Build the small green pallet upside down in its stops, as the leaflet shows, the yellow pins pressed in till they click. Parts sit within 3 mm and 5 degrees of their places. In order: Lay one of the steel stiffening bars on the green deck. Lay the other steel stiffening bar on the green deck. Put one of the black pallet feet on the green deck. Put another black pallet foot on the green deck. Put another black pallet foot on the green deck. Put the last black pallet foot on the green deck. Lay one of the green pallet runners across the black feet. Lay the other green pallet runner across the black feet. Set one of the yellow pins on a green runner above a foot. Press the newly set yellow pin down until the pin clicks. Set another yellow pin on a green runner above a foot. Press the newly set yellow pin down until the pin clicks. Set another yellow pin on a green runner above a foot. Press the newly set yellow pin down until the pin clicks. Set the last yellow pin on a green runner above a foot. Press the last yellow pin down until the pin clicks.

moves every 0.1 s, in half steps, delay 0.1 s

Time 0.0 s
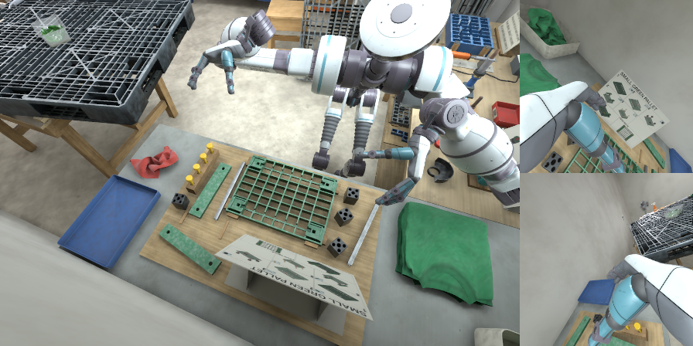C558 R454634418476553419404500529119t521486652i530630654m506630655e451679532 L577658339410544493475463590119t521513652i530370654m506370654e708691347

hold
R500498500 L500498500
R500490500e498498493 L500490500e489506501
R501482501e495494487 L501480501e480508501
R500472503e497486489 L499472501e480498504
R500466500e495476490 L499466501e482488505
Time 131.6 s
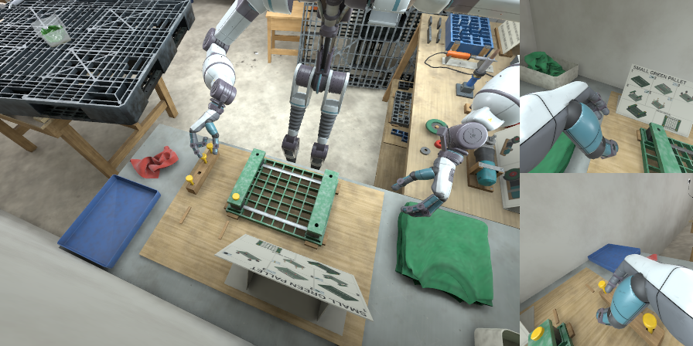C558 R435698400515568428402501481024t522528653i522588654m509555592e437676555 L610686336430571494490499600060t521482653i530402655m506401655e721592429

R461532559500508500500
R474528538501506502500
R486520519501504502500
R494512507
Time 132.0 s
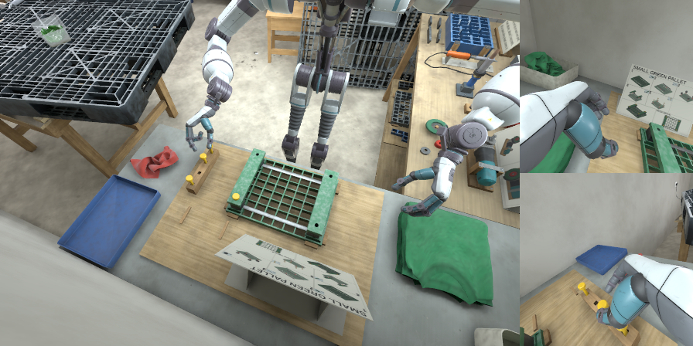C558 R428704411511567427401500485024t522528653i522588654m509555592e439670569 L610686336430571494490499600060t521482653i530402655m506401655e721592429

R499506503500502500500
hold
hold
R502504495
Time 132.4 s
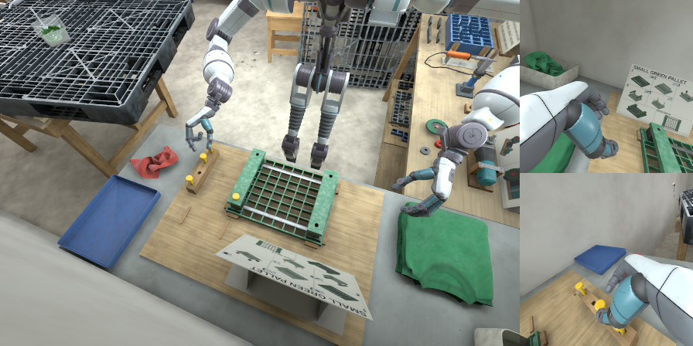C558 R427705411510567427401500486024t522528653i522588654m509555592e441671570 L610686335430571494490499600060t521482653i530402655m506401655e721592429

R503510490
R504520483e504514483
R504526477e508520477
R504526477e510522477
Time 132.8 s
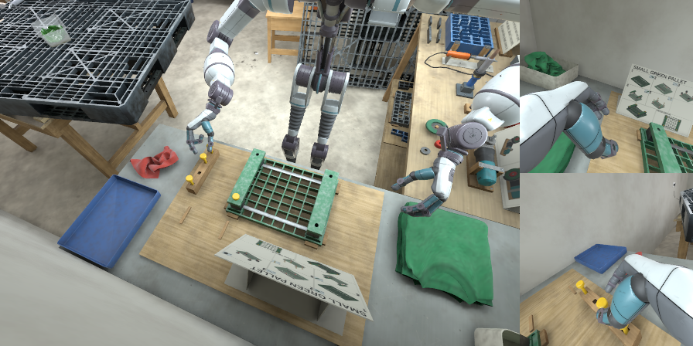C558 R428708409510567427401500486024t522528653i522588654m509555592e442673568 L610686336430571494490499600060t521482653i530402655m506401655e721592429

R503520481e510518481
R503512490e504510490
hold
hold
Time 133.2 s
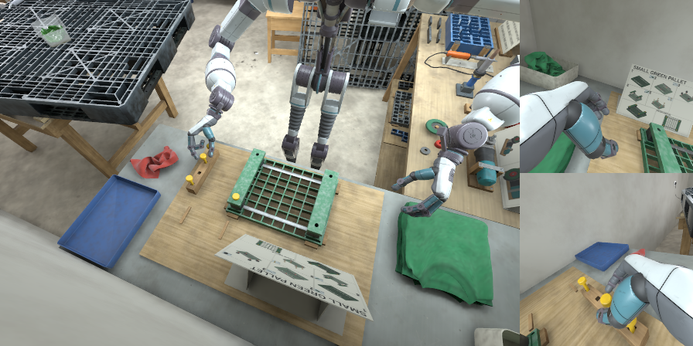C558 R428712406510568427401500487024t522528653i522588654m509555592e443677564 L610687336430571494490499600060t521482653i530402655m506401655e721592429

hold
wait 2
Rt499504500i500498500
Rt500505500i501496500
Rt500505500
